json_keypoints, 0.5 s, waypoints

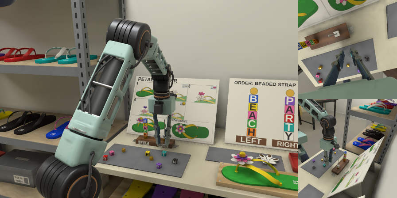R 557 29 56, 1 0 -100, 10 -99 0, 26. Base. Camera -305 -390 502, 84 47 -27, 48 -88 -3
{"arm": {"points": [555.6, 29.3, 176.4, 554.9, 52.3, 56.4, 559.5, 6.3, 56.5]}, "base": [0.0, 0.0, 0.000]}

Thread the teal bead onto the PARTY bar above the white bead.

{"arm": {"points": [531.6, 10.2, 173.8, 529.8, 33.3, 53.9, 534.0, -12.8, 53.8]}, "base": [-0.3, 0.3, 0.000]}
